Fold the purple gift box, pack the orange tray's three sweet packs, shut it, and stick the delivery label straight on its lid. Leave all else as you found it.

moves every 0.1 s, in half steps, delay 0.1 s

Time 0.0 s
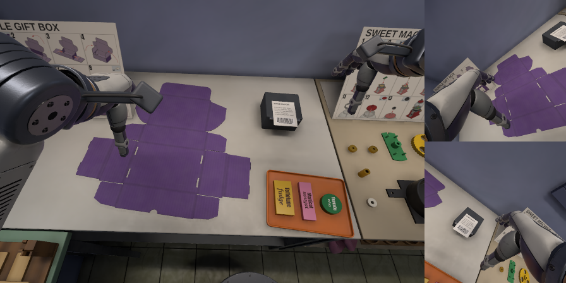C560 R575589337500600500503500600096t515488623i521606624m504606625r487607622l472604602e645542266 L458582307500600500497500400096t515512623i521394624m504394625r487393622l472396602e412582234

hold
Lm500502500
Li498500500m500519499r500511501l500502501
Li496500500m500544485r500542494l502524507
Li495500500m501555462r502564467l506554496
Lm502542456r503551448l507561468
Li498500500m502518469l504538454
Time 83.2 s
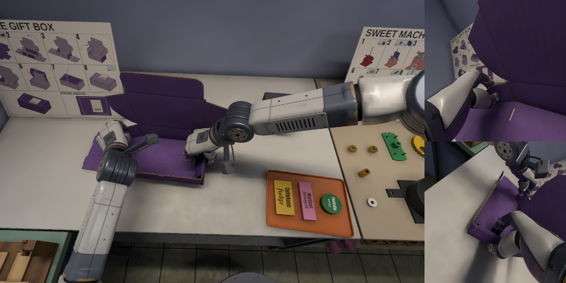C560 R491646317509600500401509515019t515529623i523563624m506564624r490542558l479540555e579555299 L431646340499588547558538428000t515449621i522439624m506433624r490457556l478458551e432627219

Rt502513496
R508532500494500490500t502514496i500495499m499494498
R508538500495500484500t502515496r500499502e482524501
R508538500495502486500t502516495i499494498m499493498l500500499e488524501
R508534500496502494500e498522504
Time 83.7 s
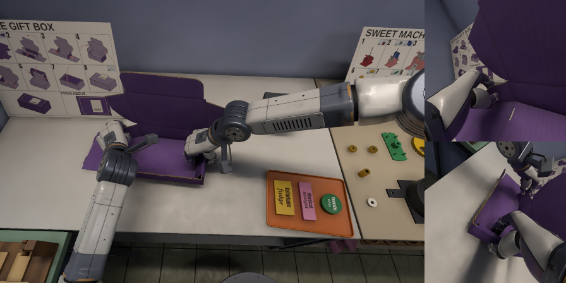C560 R491647317514599499402514514018t515530623i523563624m506564623r490542557l478540555e578556299 L431646340499588547558538428000t515449621i522439624m506434624r490457556l478458551e432627219

R510528500498500508500t502518494r500500502e524524509
R514522501499500522500e548520512
R516518499501500530500t502520493i499494499m500493498e558514510
R518514499503502532500t503522492i499493498m500492497r500498501l501500499e558512508
R518516501501502534500t503524492i499492498e554512506
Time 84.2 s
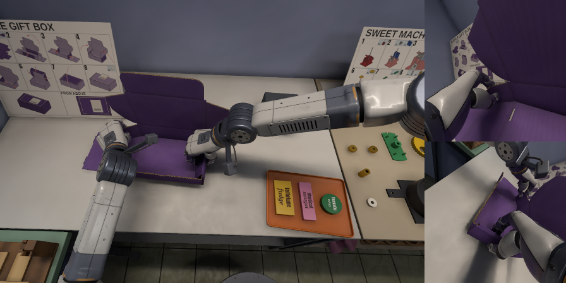C560 R491647317504600501401504514018t515529623i523562624m506562623r490544557l478540554e583558300 L431646340500588547558538428000t515449621i522439624m506434624r490457556l478458551e432626219

R516518501499502530500t503527491i499490497m500490497e544518506
R510528502496504506500t503528490i499489497m500490497l500501499e512514502
R502538502493504478500t503530488m500489496r500499500
R500544502490504458500t504531487i499490496
R498544502488504455500t504531487e446534498
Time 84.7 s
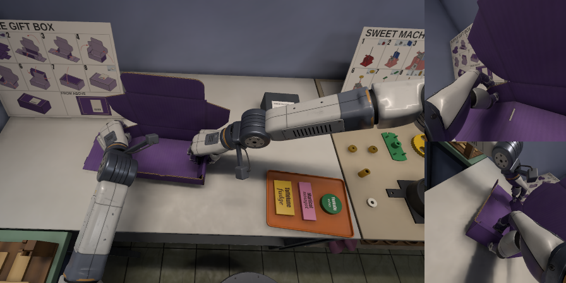C560 R492646317495600503401495514012t515530624i522557623m506557623r490544556l478541552e587558300 L431646340499588547558538428000t515449621i522439624m506434624r490457556l478458551e432627219

R500538502491502482500t504530487i499492497m499492496e488548505
R506528500496500512500t504531487m499492497r500500501l500500499e540550512
R510520500501500530500t504532486i499492498m499492497e562534511
R512518501501502534500e564526507
R512518501501502534500m500492496e560524505
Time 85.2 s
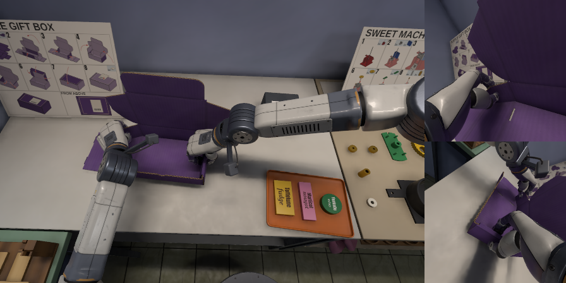C560 R492647317504600501401504514009t515531624i522555623m506555622r490544556l478541551e587563301 L431646340499588547558538428000t515449621i522439624m506434624r490457556l478458551e432627219

R512520501501502530500i499492496
R506528502496504504500
R502534502491504474500t504534485
R500536502489504470500
hold
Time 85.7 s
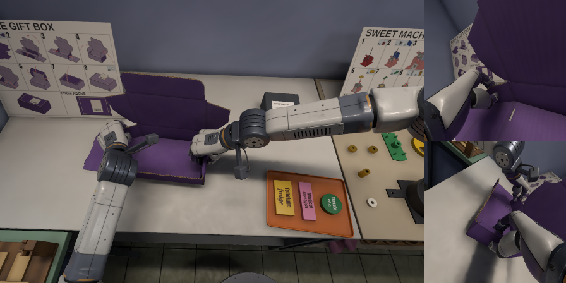C560 R492646317501600503401501514006t515532623i522553622m506554621r490544555l478541551e588563301 L431646340499588547558538428000t515449621i522439624m506434624r490457556l478458551e432627219

hold
hold
R500534502493502486500
R498538502491502474500
R498536502493502478500
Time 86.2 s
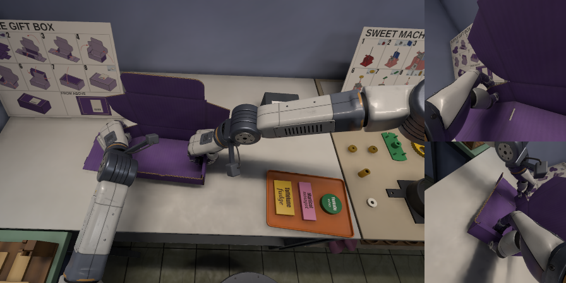C560 R492647317507600501401507514005t515533623i522553622m506553621r490543554l478541551e586563301 L431646340499588547558538428000t515449621i522439624m506434624r490457556l478458551e432627219

hold
R502526502498500510500e530530505
R506520500501500526500
R508516500501500534500
R510514500500502536500
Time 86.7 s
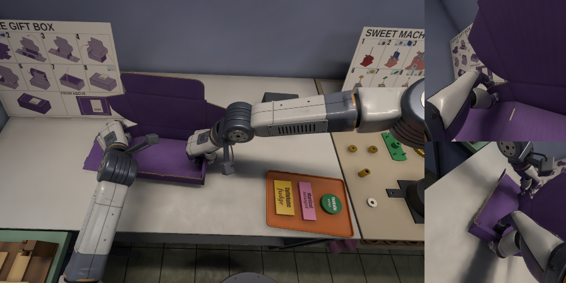C560 R492647317509600500401509514005t515532623i522553622m506553621r490544555l478541551e586565301 L431646340499588547558538428000t515449621i522439624m506434624r490457556l478458551e432627219

R510514500500502536500
R510518500501502530500
R506528502496504504500
R500538504491506476500
R496544504488506459500
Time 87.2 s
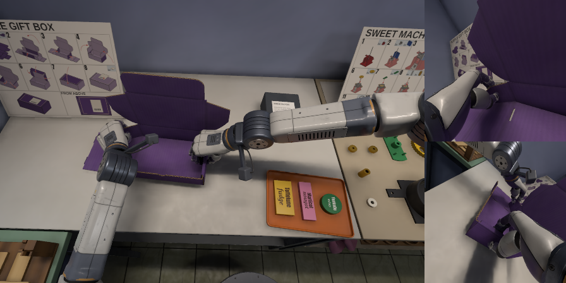C560 R492646317493600504401492513005t515531624i522552621m506552621r490545557l478541551e592567302 L431646340499588547558538428000t515449621i522439624m506434624r490457556l478458551e432627219

R496544502488504459500e428504495
R500536502491502486500e472510499
R504526502495502514500
R508520500501502532500
R510516500500502536500
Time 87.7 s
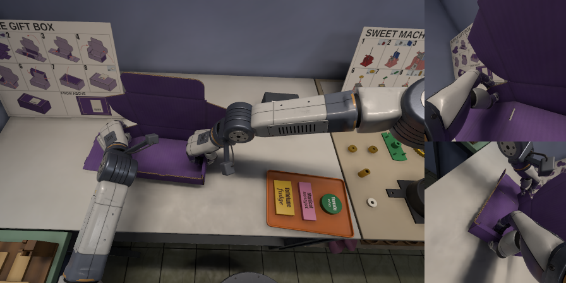C560 R492647317507600501401507514004t515532623i522551621m506551620r490544555l478541551e588565301 L431646340500588547558538428000t515449621i522439624m506434624r490457556l478458551e432626218

R510518500500502536500
R510520500499502530500
R504528502494504502500
R498534504489504474500
R498534502489504472500
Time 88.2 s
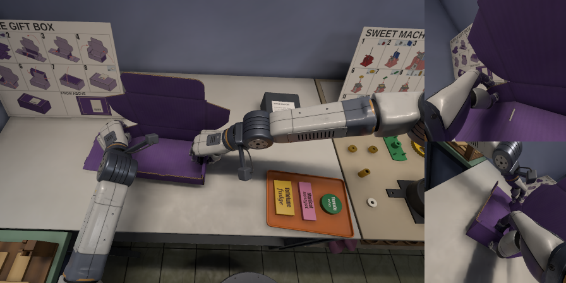C560 R492646317494600504401494513004t515532624i522551621m506551620r490545556l478541551e591567302 L431646340499588547558538428000t515449621i522439624m506434624r490457556l478458551e432626218

hold
hold
hold
R500534502493502486500e474504497
R498536502491502474500e452502494
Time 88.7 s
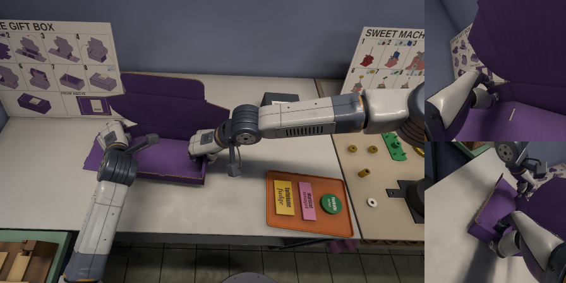C560 R492647317504600501401504514004t515533623i522551621m506552620r490544554l478541551e587565301 L431646340499588547558538428000t515449621i522439624m506434624r490457556l478458551e432626218

R496536502493502476500e458510496 Le496500500
R498532502494502492500e488516499
R502526502498500512500e518518505
R506520502501500526500
R508516500501500532500
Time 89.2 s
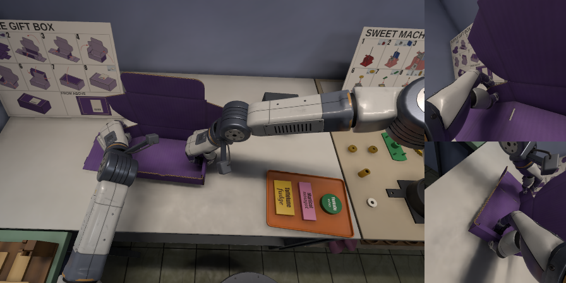C560 R492647317512599500402512514004t515533623i522551621m506552620r490544555l478541551e585565301 L431646340499588547558538428000t515449621i522439624m506434624r490457556l478458551e431626219

R508512500500502536500
R510514500500504536500
R510516500499504532500
R504526502496504506500
R500538504491504476500
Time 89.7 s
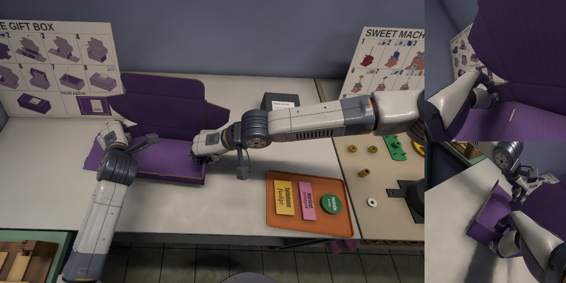C560 R492646317489599504401489513005t515531624i522551621m506551620r490545557l478541551e595567302 L431646340500588547558538428000t515449621i522439624m506434624r490457556l478458551e431626219

R496542504488504457500e428500497
R496542504488504459500e428504495
R498534502493502486500e476506497
R504524500497502514500
R508518500499502530500
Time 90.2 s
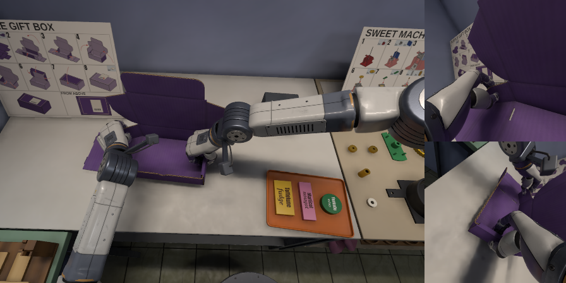C560 R492647317513599500402513514004t515533623i522552621m506552620r490544554l478541551e583564301 L431646340499588547558538428000t515449621i522439624m506434624r490457556l478458551e431626219

R508516500500502536500
R510516500500502536500
R508518500499502530500
R502526502494504500500
R498532504489504472500
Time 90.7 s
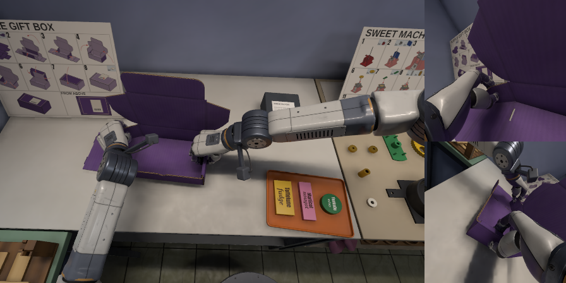C560 R492646317489599504401489513005t515531624i522551621m506551621r490545557l478541551e595567302 L431646340500588547558538428000t515449621i522439624m506434624r490457556l478458551e431626219

R498532502489504472500
R500530502
hold
hold
R498532502495502486500e472502497
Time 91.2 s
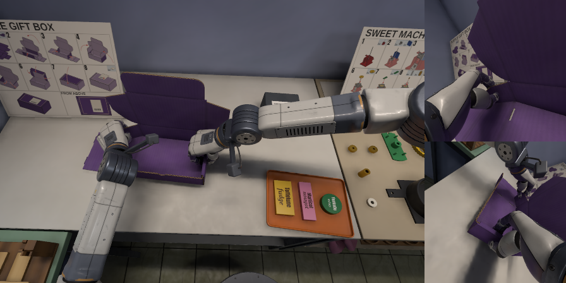C560 R493647317504600501401504514004t515533623i522552621m506552620r490544555l478541551e588566301 L431646340499588547558538428000t515449621i522439624m506434624r490457556l478458551e431626219

R496536502493502472500
R496534502493502476500
R498530502494500492500
R502524502498500512500
R504518500501500526500
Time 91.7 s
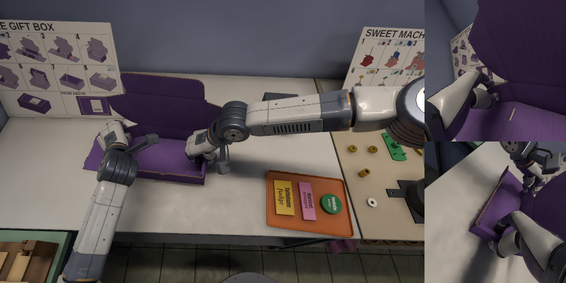C560 R492648317516599499402516515004t515534623i522552621m506553620r490544555l478541551e583564301 L431646340499588547558538428000t515449621i522439624m506434624r490457556l478458551e431626219

R506514500501500532500
R508512500500502536500
R508512500500502536500 Li499517493m499513495
R508514500501502530500
R502524502496504504500e504508500
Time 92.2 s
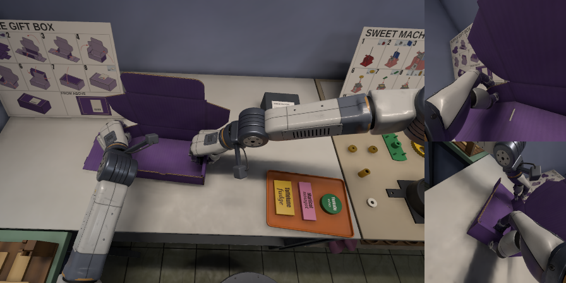C560 R492646317493600503401493513005t515532623i522552621m506552621r490545557l478541551e593566302 L431646340500588547558538428000t515449621i522439624m506434624r490457556l478458551e431626219

R498534504491504476500e454502500
R494540504488504457500e428500497
R494540504488504457500
R498534502493502484500
R504524500497502514500
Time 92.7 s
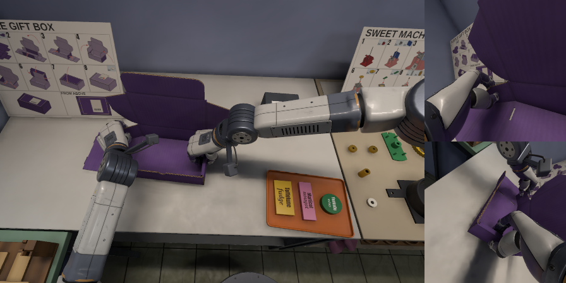C560 R492647317512599500402511515004t515533623i522552621m506552620r490543554l478541551e584564301 L431646339499588547558538428000t515449621i523439624m506434624r490457556l478458551e431626219

R506518500501500532500
R508514500500500536500
R508516500500502536500
R508518500499504528500e540518502
R502524502494504500500e498506500
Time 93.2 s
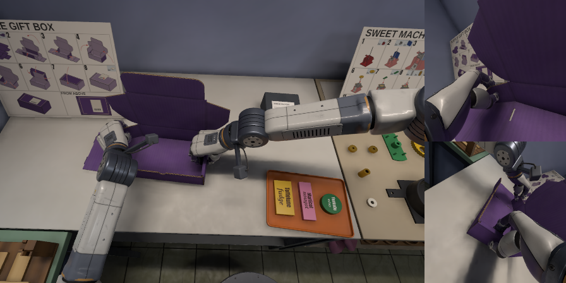C560 R492646317490599504401490513005t515532623i522551621m506552621r490545557l478541551e594566302 L431646340499588547558538428000t515449621i523439624m506434624r490457556l478458551e431626218

R496532504489504472500e454500498
R496532502489504472500
hold
hold
hold
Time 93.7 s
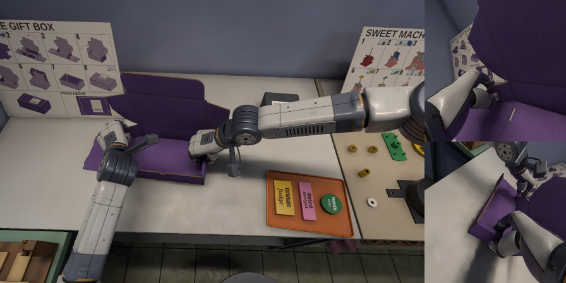C560 R493647317504600501401503514004t515533623i522552621m506552620r490544554l478541551e588564301 L431646340499588547558538428000t515449621i523439624m506434624r490457556l478458551e431626219

hold
R498532502495500484500
R496534502491500472500
R496534502491502476500
R498530502494502492500
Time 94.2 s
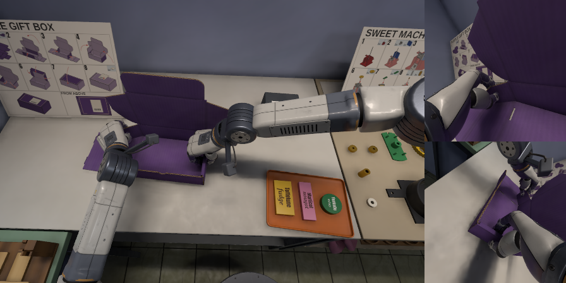C560 R493647317513599500402513514004t515534623i522552621m506553620r490543554l478541551e583564301 L431646340499588547558538428000t515449621i523439624m506434624r490457556l478458551e431626219

R502524500500500510500
R504518500501500524500
R506514500501500534500
R506510500500502536500
R508512500502502536500e552518504
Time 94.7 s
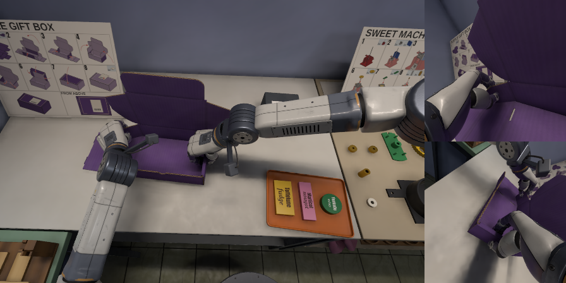C560 R492647317501600501401501514004t515532623i522551621m506552621r490545556l478541551e591565301 L431646340500588547558538428000t515449621i523439624m506434624r490457556l478458551e431626219

R508514500501502530500e540512502
R502524502496504504500
R496534504491504476500
R494540504488504457500
R494540502488504459500
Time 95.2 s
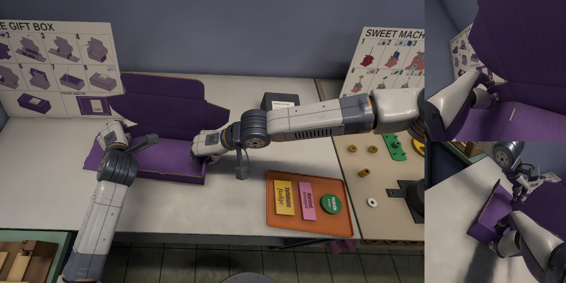C560 R492647317500600502401500514004t515533623i522552621m506552621r490544555l478541551e587564301 L431646339499588547558538428000t515449621i523439624m506434624r490457556l478458551e431626219

R498532502493502484500
R502524500497500514500
R506518500501500530500
R508514500501502534500e556514504
R508514500501502534500e550520504
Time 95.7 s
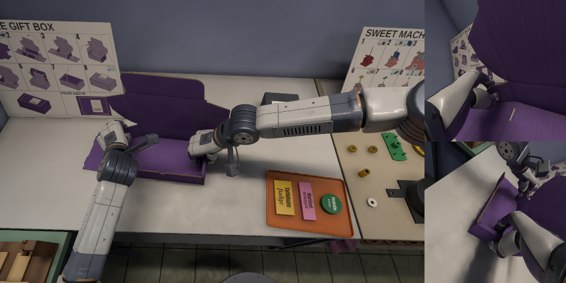C560 R492647317504600502401503514004t515533623i522552621m506552621r490544556l478541551e588565301 L431646340499588547558538428000t515449621i523439624m506434624r490457556l478458551e431626219

R508516500499502530500e544520502
R502524502494504502500e502510500
R496530504489504472500e456502498
R496532502489504470500e454502498
R498528502e484510499
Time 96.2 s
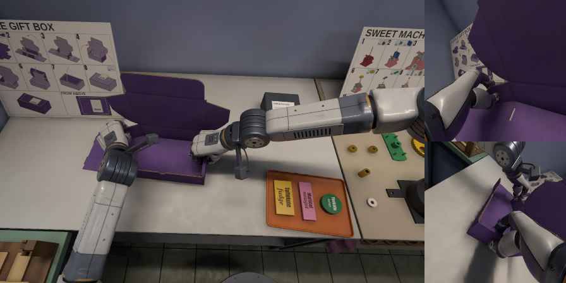C560 R493647317498600503401498514004t515533623i522552621m506552621r490544556l478541551e590564301 L431646340499589547558538428000t515449621i523439624m506434624r490457556l478458551e431626219

hold
hold
hold
R498530502495500486500
R496534502491500472500
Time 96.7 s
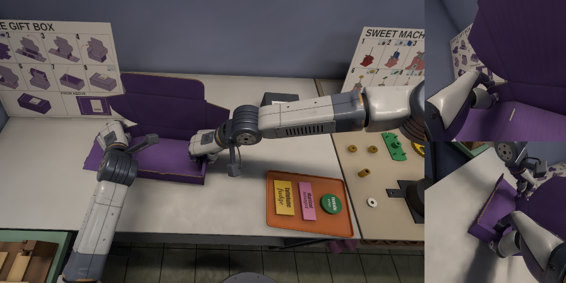C560 R493647317504600501401503515004t515533623i522552621m506552620r490544554l478541551e587564301 L431646340499588547558538428000t515449621i523439624m506434624r490457556l478458551e431626219

R496534502493502476500
R498530502494502492500
R502522500498500510500
R504518500501500524500
R504512500503500532500
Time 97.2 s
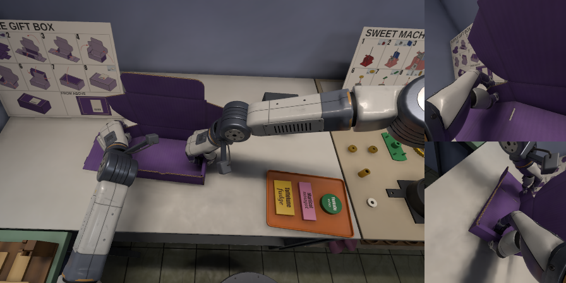C560 R493648317512599500402512515004t515533623i522552621m506553620r490544555l478541551e585564301 L431646340499588547558538428000t515449621i523439624m506434624r490457556l478458551e431626219

R506510500502500536500e560514505
R508510500500502536500e552520504
R508514500499502530500e546518502
R502524502496504504500
R496534504491504476500
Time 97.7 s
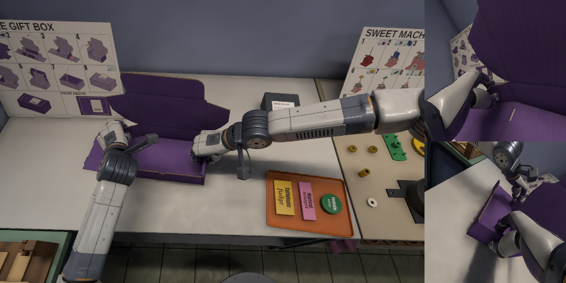C560 R492646317489599504401489513005t515532623i522552621m506552621r490545557l478541551e594565302 L431646340499588547558538428000t515449621i523439624m506434624r490457556l478458551e431626219

R494538504488504457500
R494538502488504457500
R498532502493502484500
R502522500497500514500
R506516500501500532500e552514506
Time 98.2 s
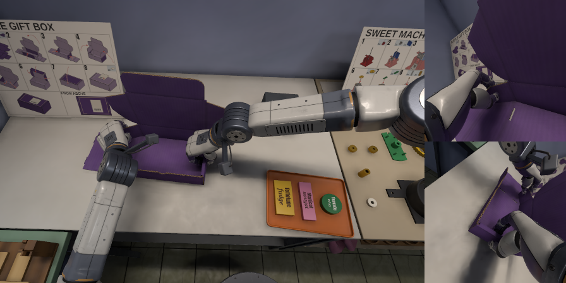C560 R493648317512599500402512515004t515533623i522552621m506552620r490544555l478541551e585564301 L431646340499588547558538428000t515449621i523439624m506434624r490457556l478458551e431626219

R506514500500502536500
R508514500501502534500
R508516500499502528500
R502524502494504500500
R496530504491504472500
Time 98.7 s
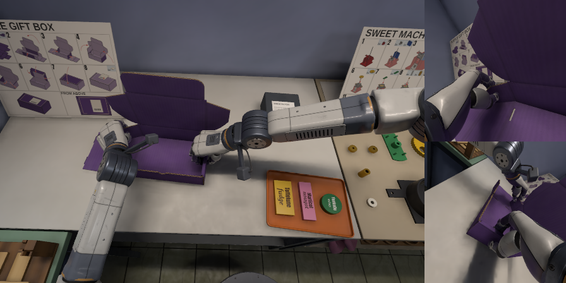C560 R493646317489599504402488513005t515532623i522552621m506552621r490545557l478541551e593565302 L431646340499588547558538428000t515449621i523439624m506434624r490457556l478458551e431626219

R496530502491504472500
hold
hold
hold
hold
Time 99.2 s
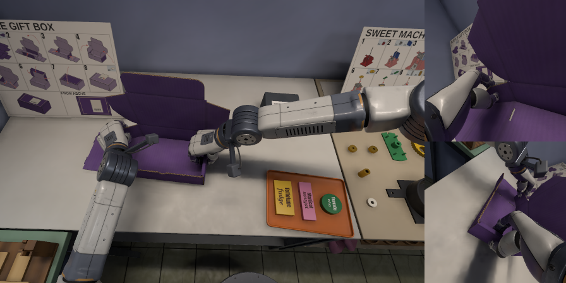C560 R493647317503600501401503515004t515533623i522552621m506552620r490544555l478541551e588564301 L431646340499588547558538428000t515449621i523439624m506434624r490457556l478458551e431626219

R496530502493500484500
R494534502491500472500
R496532502493502476500
R498528502494502492500e484504497
R502522502498500510500
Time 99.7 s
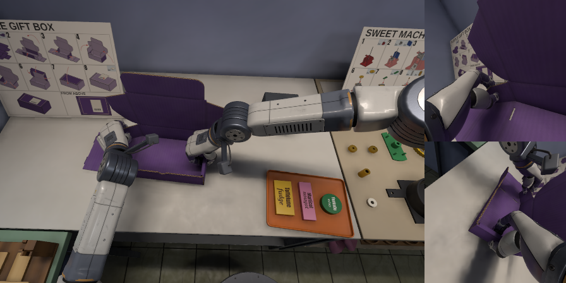C560 R492648317516599499402516515004t515534623i522552621m506553620r490544555l478541551e581564300 L431646340499588547558538428000t515449621i523439624m506434624r490457556l478458551e431626219

R504516500501500524500
R504512500503500534500
R506510500502500536500
R508510500500502536500
R506512500499504530500
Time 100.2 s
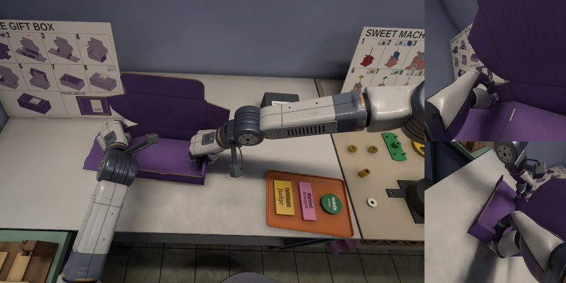C560 R492647317496600503401495513005t515532623i522552621m506552621r490545557l478541551e592564301 L431646340499588547558538428000t515449621i523439624m506434624r490457556l478458551e431626219

R502522502496504504500
R496532504491504476500
R492538504490504458500
R492538502488502457500
R498532502493500484500e482524499
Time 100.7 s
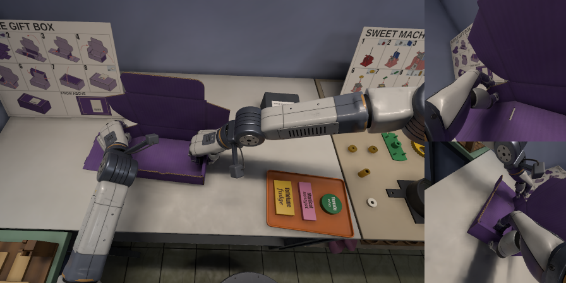C560 R492648317508600501401508515004t515533623i522552621m506552620r490544554l478541551e584564301 L431646339499588547558538428000t515449621i523439624m506434624r490457556l478458551e431626219

R502522500497500514500e532528505
R506516500501502532500e560526507
R508512500501502534500
R508514500501502534500
R506516500499502530500
